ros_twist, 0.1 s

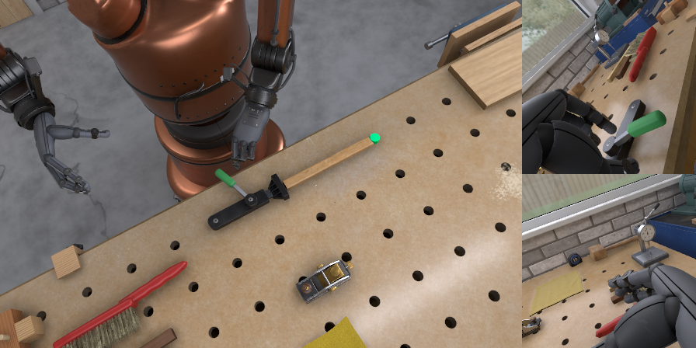R 428 -270 222, 58 71 -39, 77 -64 -1, 81, tips 13 -10 103, 18 89 104, 3 90 105, -11 90 102. L 472 -35 68, 19 -34 -92, -68 63 -37, 19, tips 12 -17 105, 12 -62 105, 6 -36 62, -8 -34 55. Camera 868 -122 826, -41 13 -90, 47 88 -9

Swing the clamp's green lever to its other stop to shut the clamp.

right_twist: {linear: {x: 0.000, y: 0.000, z: 0.000}, angular: {x: 0.00, y: 0.00, z: 0.00}}
right_gripper: {position: 0.081}
right_thumb: {thumb_x: 0.000, thumb_y: 0.000, thumb_z: 0.000}
right_index: {index_x: 0.000, index_y: 0.000, index_z: 0.000}
right_middle: {middle_x: 0.000, middle_y: 0.000, middle_z: 0.000}
right_ring: {ring_x: 0.000, ring_y: 0.000, ring_z: 0.000}
left_twist: {linear: {x: -0.017, y: -0.027, z: 0.001}, angular: {x: -0.08, y: 0.00, z: -0.13}}
left_gripper: {position: 0.019}
left_thumb: {thumb_x: 0.000, thumb_y: 0.000, thumb_z: 0.000}
left_index: {index_x: 0.000, index_y: 0.000, index_z: 0.000}
left_middle: {middle_x: 0.000, middle_y: 0.000, middle_z: 0.000}
left_ring: {ring_x: 0.000, ring_y: 0.000, ring_z: 0.000}
